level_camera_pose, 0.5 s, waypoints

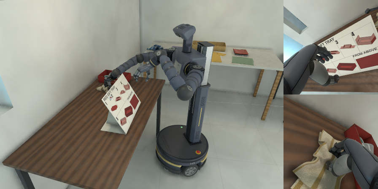R -338 904 1692, -4 100 3, -74 -5 67, 18, tips 16 37 121, 21 69 125, 4 71 124, -12 70 122, -28 71 110. L -9 606 1264, -14 99 0, 99 14 2, 52, tips 15 -13 124, 21 -80 125, 4 -80 125, -13 -80 122, -28 -82 110. Base. Camera 1703, -1 50 87, 100 1 0
R416726673496600503426495567018t500500500i500500500m500500500r500500500l500500500 L498652566486599500599514502052t500500500i500500500m500500500r500500500l500500500 B500500500

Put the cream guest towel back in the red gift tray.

R416727673497600503426496567049t499475503i500510501m500506502r500506500l500507500 Li500501500r500501500l500501500
